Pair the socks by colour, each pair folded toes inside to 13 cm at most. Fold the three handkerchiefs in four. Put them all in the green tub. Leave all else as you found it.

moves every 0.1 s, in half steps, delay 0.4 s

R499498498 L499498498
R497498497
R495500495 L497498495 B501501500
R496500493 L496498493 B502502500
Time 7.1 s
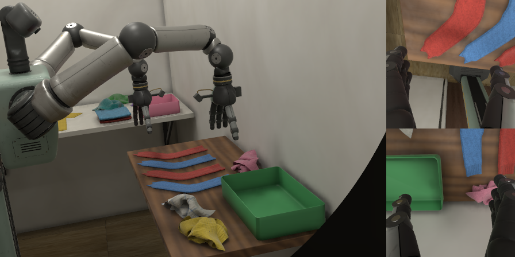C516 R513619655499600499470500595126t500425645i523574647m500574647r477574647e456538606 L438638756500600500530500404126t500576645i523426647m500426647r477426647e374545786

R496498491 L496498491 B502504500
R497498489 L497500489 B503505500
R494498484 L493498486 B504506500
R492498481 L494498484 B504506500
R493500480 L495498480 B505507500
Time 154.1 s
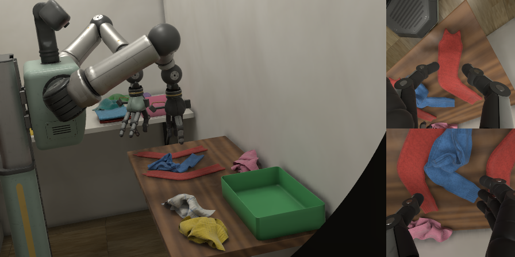C516 R471640720501600499479501598089t500446645i523552647m500552647r477552647e472544651 L432645767500600499548500588036t500528645i523398629m500474647r477397629e396542823

Rt500489502i500520497m500510501r500520497
Rt500485501i500536491m500516500r500536491
Rt500483499i500537486m500516499r500536486
Ri500525487m500511499r500525487
Ri500512492r500513492
Ri500508494r500506496
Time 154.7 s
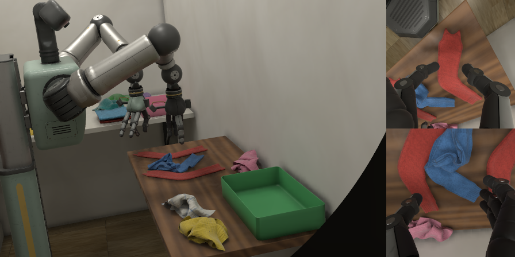C516 R471640720501600499479501598103t500439646i523567646m500560648r477567646e472544651 L432645767500600499548500588036t500528645i523398629m500474647r477397629e396542823

Rr500505496
Rt500501500m500498500r500502498
R496500499500494500500t500503501m500495501r500502498 L498498499
R492502498500488500500t500506502i500497503m500491503r500499500 L498496501
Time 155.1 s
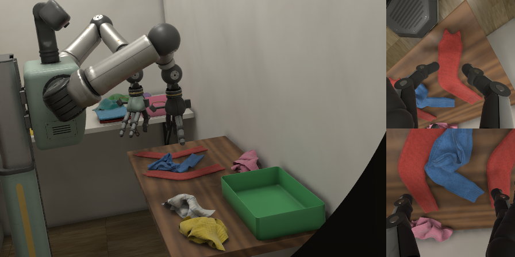C516 R471640720501600499479501598126t500425645i523599632m500574647r477600632e472544651 L432645767500600499548500588036t500528645i523398629m500474647r477397629e396542823

R488502499500482500500t500502500i500499500m500499500r500503497 L499496504
R486502498500480500500m500499500r500504497 L499496504
R484504498500476500500t500503501i500499501m500495501r500503497 L499494504
R482504497500474500500t500500499i500502499m500501499r500504497 L498494506
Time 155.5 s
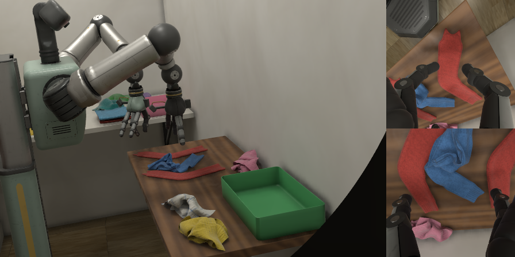C516 R471641720501600499476501597126t500426645i523603629m500570647r477600632e472544651 L432645767500600499548500588036t500528645i523398629m500474647r477397629e396542823

R482504497502472501500t500503499m500499498 L498494506
R482506499502470501500t500504499m500499498e497494503 L498494506
R480506499500470500500t500507499m500494499 L498494508
R478506498500468500500t500505500 L498494508
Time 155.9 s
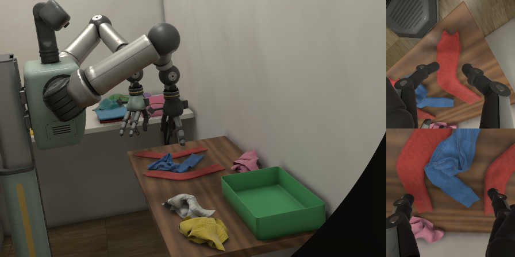C516 R468642720501600499460501592119t500429646i523602630m500566649r477600631e471543652 L432645768500600499548500588036t500528645i523398629m500474647r477397629e394542824

R478506498500466500500t500506500m500496500 L498494508
R478506496500466500500t500507500m500495500 L498492508
R478506496500464500500t500508500m500492500 L500492508
R476506498500464500500t500508500m500490500 L500494508
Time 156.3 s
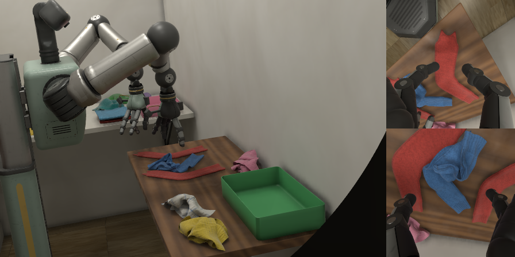C516 R464643721501600500438501579108t500436645i523602630m500562647r477602629e471542653 L432644770500600499548501588036t500528645i523398629m500474647r477397629e392542825

R476508498500464500500t500507500m500490500 L498494508
R478508498502464501500t500507500m500495500 L498492508
R478506498499464502500t500506500m500495500 L498492508
R478506498500466500500t500507499m500494500e495494511 L498492508
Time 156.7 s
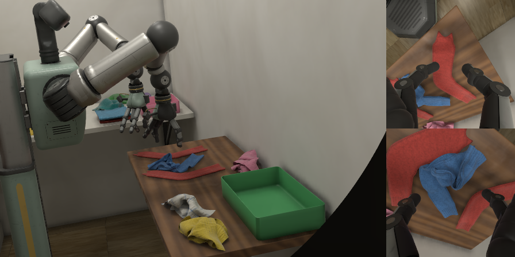C516 R459645720501600499420501559092t500444645i523602630m500554647r477602629e470542654 L432642773500600499548500588036t500528645i523398629m500474647r477397629e390542827

R478506498500466500500t500508499m500495500e493492511 L500494508
R478506496500466500500t500508500m500495500 L500494508
R480506497500468500500t500508500m500495500 L498494508
R480504499502470501500t500507500m500494500 L498494506
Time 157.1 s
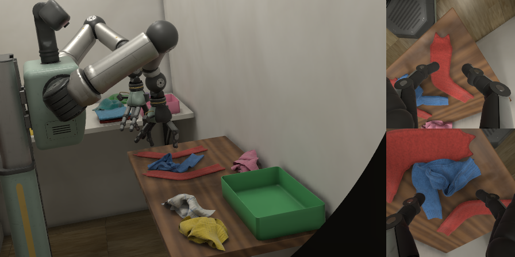C516 R455647720500600499408500539080t500450645i523602630m500547647r477602629e470541656 L432641774500600499548501588036t500528645i523398629m500474647r477397629e387542828

R482504499502472501500t500508500m500495500 L498494506
R484504498500474500500t500505500m500494500 L498494506
R484504498500476500500t500505500m500495500 L499494504
R486504498500480500500t500505500m500495500 L499496504
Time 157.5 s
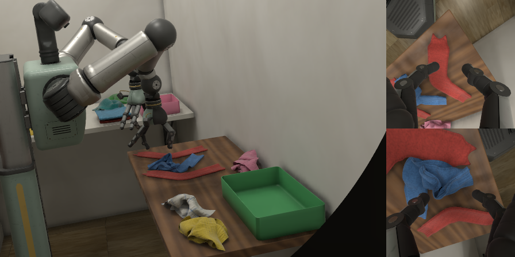C516 R451648720500600499401500515065t500458645i523602630m500541647r477602629e469540658 L432640777500600499548501588036t500528645i523398629m500474647r477397629e385543829

R488504497500482500500t500505500m500495500 L499496504
R488502497500486500500t500505500m500495500 L498496501
R492500498500492500500t500502500m500498500
Rt500505499i500499501m500492499r500498502 L499498498
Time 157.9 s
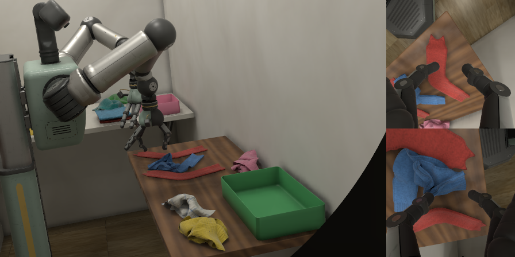C516 R447649721500600500400500496053t500464645i523602630m500535647r477602629e469540660 L432639778500600499548501588036t500528645i523398629m500474647r477397629e384543829

Rt500501500i500500499m500499500r500501500
Rt500504499i500499500m500495499r500499501
R501500498t500501500i500501499m500499500r500501499
R499506504500496500500t500502500m500497500r500501499
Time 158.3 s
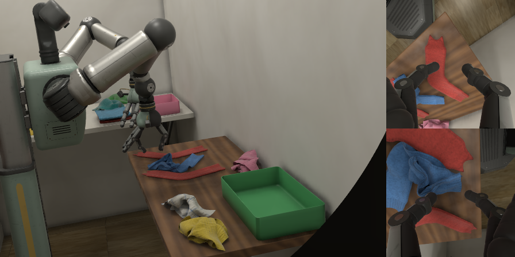C516 R446650721500600500401500487044t500469645i523602630m500530647r477602629e468540661 L432639779500600499548501588036t500528645i523398629m500474647r477397629e384543829

R499512510500490500500t500505499i500502498m500493498r500499501
R501518513500486500500t500502500i500503497m500498500r500501499
R500524515502486501500t500504501m500497501
R499526510502488501500t500503500m500498501e501512521
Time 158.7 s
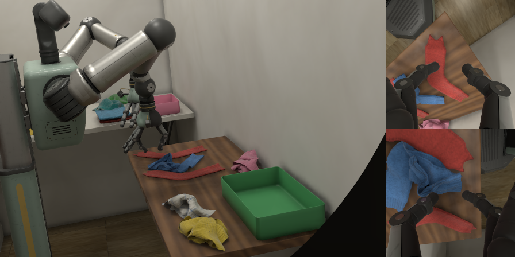C516 R446650721500600500401500487037t500471645i523599633m500526646r477602630e468541661 L432639779500600499548500588036t500528645i523398629m500474647r477397629e384543829

R499528504500490500500t500504500i500504496
R498528501t500503499i500504497m500495499r500501499
R498530499501498498500t500501500i500504496m500499500r500502498
R499526498t500501500m500498500r500502498
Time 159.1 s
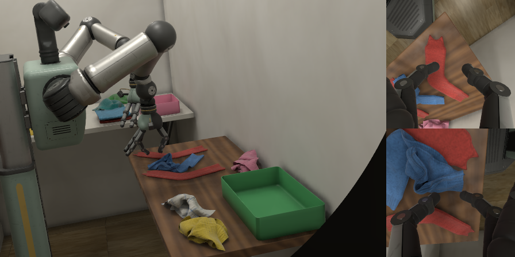C516 R446655724499600500403499477030t500475645i523598633m500522646r477601631e469543666 L432639779500600499548500588036t500528645i523398629m500474647r477397629e384543829

R499522498t500504499i500499500m500494498r500500499
R499518498t500499500i500501499m500500501r500502498
R499514498t500500501m500503501r500504496
R499508498r500504496
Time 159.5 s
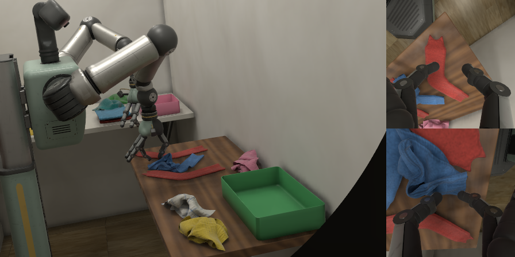C516 R446661725500600500403500474024t500477644i523601631m500519646r477600631e470547669 L432639779500600499548500588036t500528645i523398629m500474647r477397629e384543829

hold
Rr500504496
Rr500504496
hold
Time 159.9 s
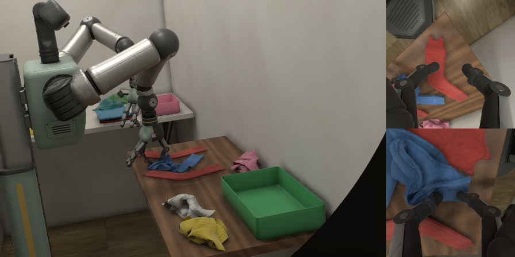C516 R446665725500600500403500474023t500478645i523602629m500518647r477599632e470550670 L432639779500600499548500588036t500528645i523398629m500474647r477397629e384543829

hold
Rr500504496
R499500498
R499502498
R499504498r500504496
hold
R501502498
R501502498
R499502498r500504496
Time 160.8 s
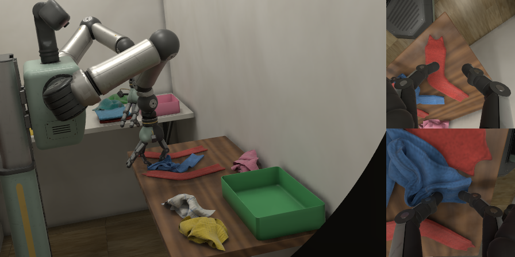C516 R446666725500600500403500474024t500478645i523602629m500520647r477598633e470550670 L432639779500600499548500588036t500528645i523398629m500474647r477397629e384543829

R499502498t500502499m500497499
Rt500506498i500498502m500492497r500503497
Rt500509497i500495504m500488496r500499500
R499502498i500494505m500489496r500497503
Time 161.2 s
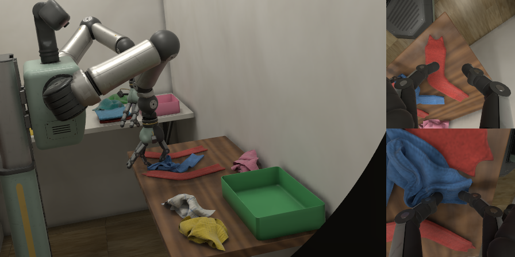C516 R446666725500600500403500474024t500478645i523602629m500520647r477598633e470550670 L432639779500600499548500588036t500528645i523398629m500474647r477397629e384543829

Rt500506498i500494505r500496503
Rt500503500i500494505m500498500r500497502
R499500498t500500501i500493505m500502502
R499502498i500493504m500503502r500498501
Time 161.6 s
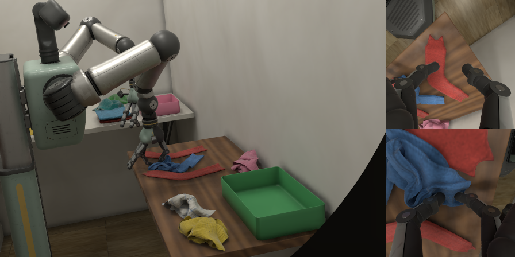C516 R446667725500600500403500474008t500485643i523598633m500510643r477594636e471551670 L432639779500600499548500588036t500528645i523398629m500474647r477397629e384543829

Rt500499501i500496502m500503502r500500499
Ri500500499r500501499
Ri500504498m500503501r500502498
Ri500506497m500503501r500504498
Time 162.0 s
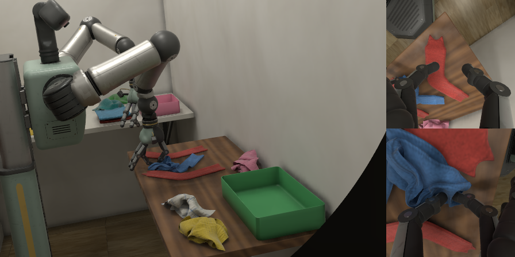C516 R446667725500600500403500474006t500486643i523590639m500510644r477591639e471551670 L432639779500600499548500588036t500528645i523398629m500474647r477397629e384543829

Rt500498501i500505497r500504497
Ri500505496m500503501r500505496
Ri500508493m500502501r500507494
Rt500501500i500505496m500497500r500507494
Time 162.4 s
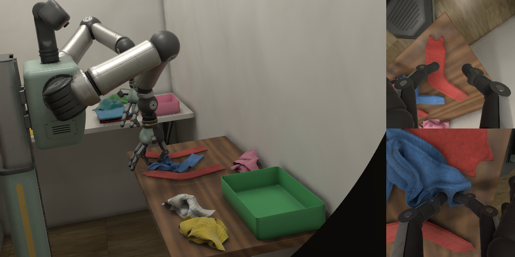C516 R446667725500600500403500474008t500486643i523593637m500512645r477593637e471551670 L432639779500600499548500588036t500528645i523398629m500474647r477397629e384543829

Rt500504499i500497502m500492498r500503497
Rt500506498i500494505m500490496r500496503
Rt500506498i500494505r500495504
R499502498i500493505m500493498r500496503
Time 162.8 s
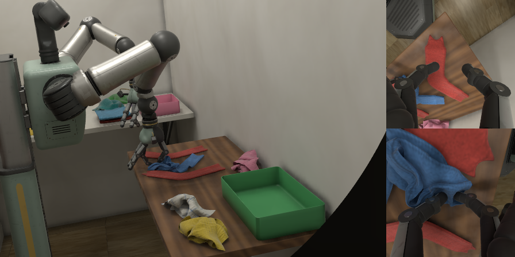C516 R446667725500600500403500474008t500486643i523600631m500512645r477598633e471551670 L432639779500600499548500588036t500528645i523398629m500474647r477397629e384543829

Ri500493505m500494498r500497502
Rt500505499i500493504
Ri500493504
Ri500494504m500493498r500498501
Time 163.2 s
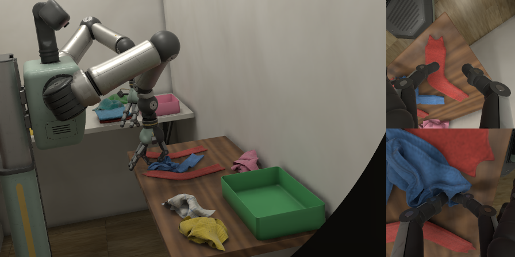C516 R446667725500600500403500474002t500488643i523593637m500507644r477592638e471551670 L432639779500600499548500588036t500528645i523398629m500474647r477397629e384543829

Rt500506498i500494503r500498501
Ri500496502r500497502
Rm500492497r500496502
Rt500506498i500498501r500497502
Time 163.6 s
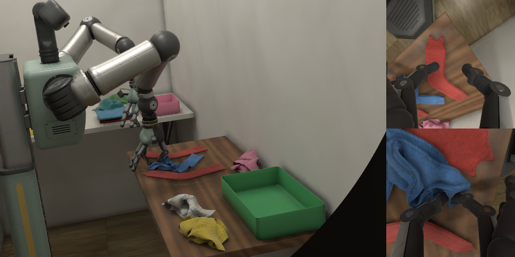C516 R446667725500600500403500474001t500488643i523585642m500507644r477589640e471551670 L432639779500600499548500588036t500528645i523398629m500474647r477397629e384543829

hold
Ri500498501r500498501
Rr500500499
Rr500501499
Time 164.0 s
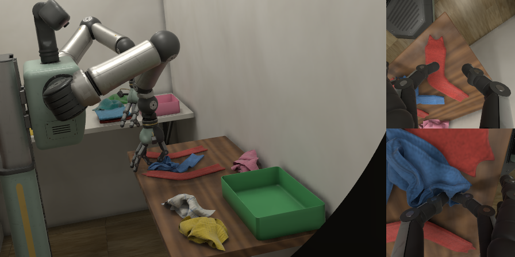C516 R446667725500600500403500474001t500489643i523580644m500507645r477585643e471551670 L432639779500600499548500588036t500528645i523398629m500474647r477397629e384543829

Ri500499500r500498501
R499500498r500496502
R501494498i500499500
R504484499
R506476502t500506498r500498501
R508472502r500498501
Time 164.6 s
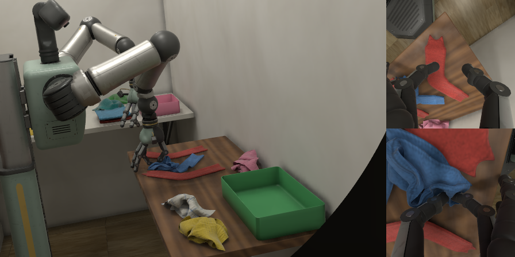C516 R446667725500600500403500474001t500489644i523578645m500507645r477583643e470551670 L432639779500600499548500588036t500528645i523398629m500474647r477397629e384543829

R508470502
R508468502t500506498m500491496
R508468502
R508470502r500499500
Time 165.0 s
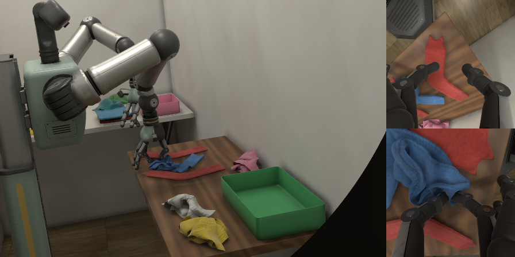C516 R447663725500600500403500474001t500489644i523578645m500507645r477580645e470548669 L432639779500600499548500588036t500528645i523398629m500474647r477397629e384543829

R508470502
R506474502
R504480499
R504486499
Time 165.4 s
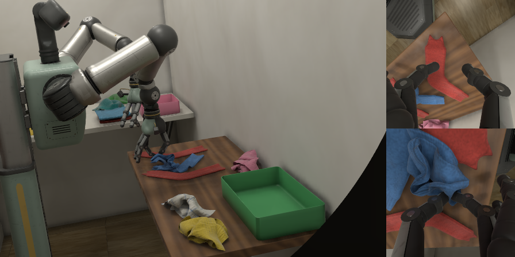C516 R449657726500600500403500474001t500489644i523578645m500507645r477579645e469544667 L432639779500600499548500588036t500528645i523398629m500474647r477397629e384543829

hold
hold
hold
hold
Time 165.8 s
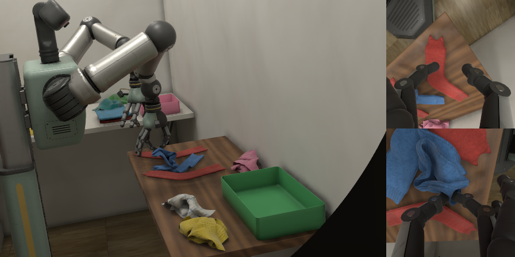C516 R451652727500600500403500474001t500489644i523578645m500507645r477578645e468542665 L432639779500600499548500588036t500528645i523398629m500474647r477397629e384543829

R504496501500496500500
R509494504500492500500
R514492508500490500500
R518492511500488500500
R522490512502486501500
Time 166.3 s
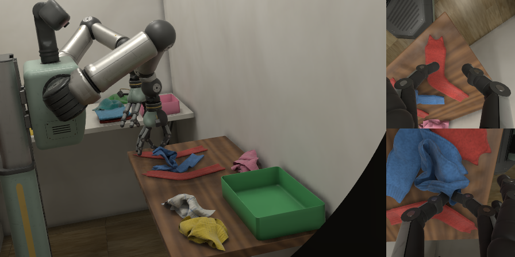C516 R452652727500600500404500473001t500489644i523578645m500507645r477578645e468542665 L432639779500600499548500588036t500528645i523398629m500474647r477397629e384543829

R522490512502486501500
R522490512500486500500e492492508
R520490511500486500500e491490510
R516490510500490500500
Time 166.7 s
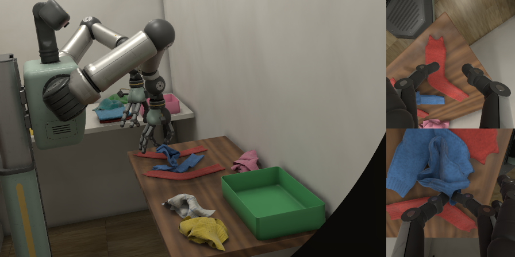C516 R456650730500600500407500464001t500489644i523578645m500507645r477578645e468541666 L432639779500600499548500588036t500528645i523398629m500474647r477397629e384543829

R511492505500492500500
R506498502
R502498499
hold
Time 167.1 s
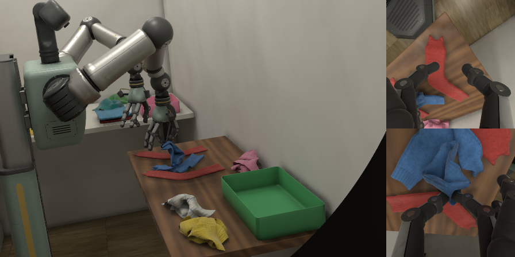C516 R460648733499600500410499456001t500489644i523578645m500507645r477578645e466539667 L432639779500600499548500588036t500528645i523398629m500474647r477397629e384543829

hold
hold
R499496498
R501492498500502500500
R501488498500504500500
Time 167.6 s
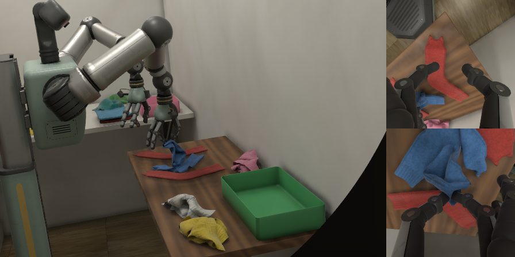C516 R461648733499600500411499454001t500489644i523578645m500507645r477578645e466539668 L432639779500600499548500588036t500528645i523398629m500474647r477397629e384543829

R501486498
R501486496500504500500
R501486496
R501486496502504501500
R502484494502506501500
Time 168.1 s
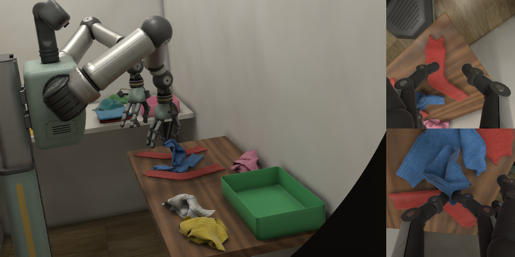C516 R461646733499600499410499456001t500489644i523578645m500507645r477578645e466538667 L432639779500600499548500588036t500528645i523398629m500474647r477397629e384543829

R504484493500506500500
R504484493500504500500
R502484492500506500500
R503484490500506500500t500507497
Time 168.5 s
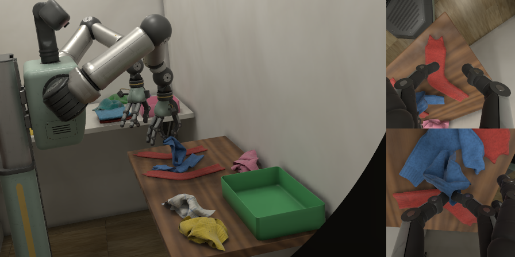C516 R462644733499600500409499458001t500489644i523578645m500507645r477578645e465537665 L432639779500600499548500588036t500528645i523398629m500474647r477397629e384543829

R504484491500506500500
R505484489500506500500
R505484487500506500500
R504484486500506500500
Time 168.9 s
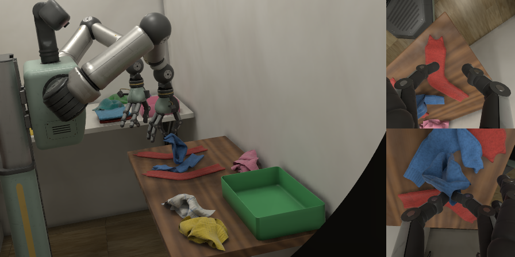C516 R463640731499600500407499462001t500489644i523578645m500507645r477578645e465536663 L432639779500600499548500588036t500528645i523398629m500474647r477397629e384543829

R504484486500506500500
R504486485500508500500
R505488483500508500500
R505488483500506500500
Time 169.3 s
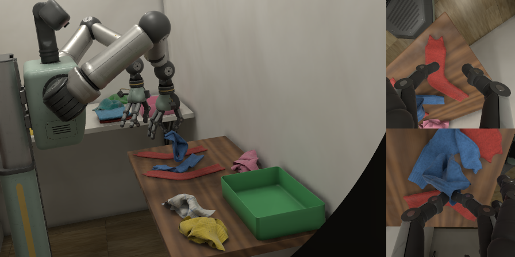C516 R464637729499600500406499467001t500489644i523578645m500508645r477578645e465534660 L432639779500600499548500588036t500528645i523398629m500474647r477397629e384543829

R507488481500506500500
R507490481500508500500
R506494479500508500500
R504496478500510500500
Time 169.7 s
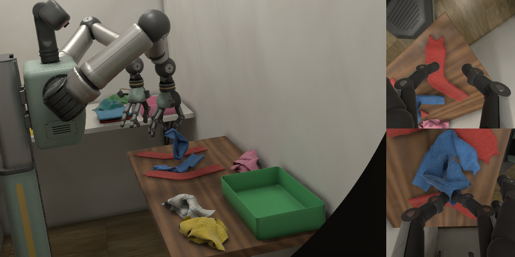C516 R465635726499600500404499471001t500489644i523578645m500508645r477578645e465533657 L432639779500600499548500588036t500528645i523398629m500474647r477397629e384543829

R507498475500516500500e501498482
R507498473500520500500
R509498467500524500500
R509500459500526500500
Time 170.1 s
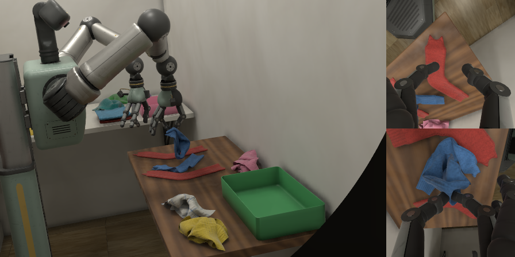C516 R467633723499600500403499477001t500489644i523578645m500508645r477578645e465533652 L432639779500600499548501588036t500528645i523398629m500474647r477397629e384543829

R512500454500526500500
R513500450500526500500
R515500444498526499500
R513500441498526499500
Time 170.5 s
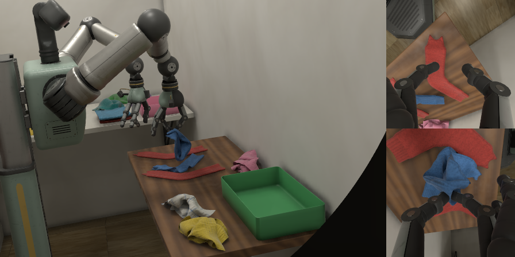C516 R469633717499600500400499493000t500489644i523578645m500508645r477578645e466533646 L432639779500600499548501588036t500528645i523398629m500474647r477397629e384543829

R516498440500526500500e496504445
R516498438500528500500e494504443
R516500438500528500500e494506445
R514500438498526499500
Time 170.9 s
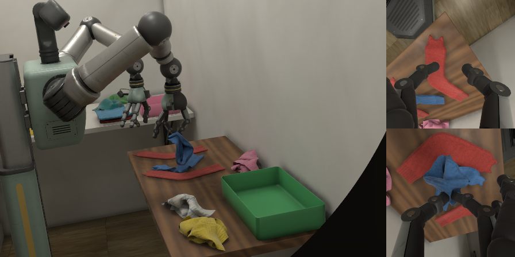C516 R472633706499600500401499512000t500489644i523578645m500507645r477578645e467534635 L432639779500600499548501588036t500528645i523398629m500474647r477397629e384543829

R516500438498526499500
R515500442500528500500
R514502446500528500500
R513502450500528500500
